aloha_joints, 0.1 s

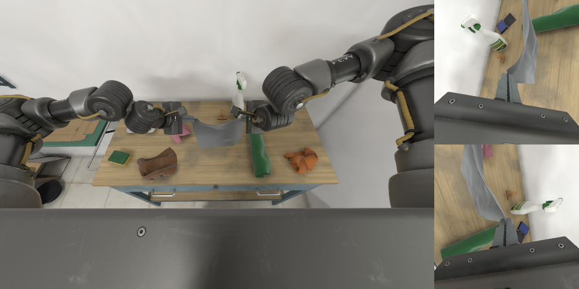R joints 100 22 -109 131 -72 -44 102, 513 -110 1124, 62 21 -75, 77 1 64, 2. L joints 73 43 -80 130 -53 -40 56, 512 107 1123, 56 -50 -66, -77 -1 -64, 2. Torso joints 894. Base. Head 0 59. Camera 118 0 1574, 52 0 -86, 0 -100 0
[1.270, 0.746, -1.401, 2.274, -0.916, -0.703, 0.972, 0.02, 1.740, 0.377, -1.902, 2.291, -1.253, -0.772, 1.787, 0.02, 0.894, 0.000, 0.000, 0.000, -0.001, 1.028]

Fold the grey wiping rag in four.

[1.270, 0.746, -1.401, 2.274, -0.916, -0.703, 0.973, 0.00, 1.740, 0.377, -1.902, 2.292, -1.253, -0.773, 1.788, 0.00, 0.894, 0.000, 0.000, 0.000, -0.001, 1.028]
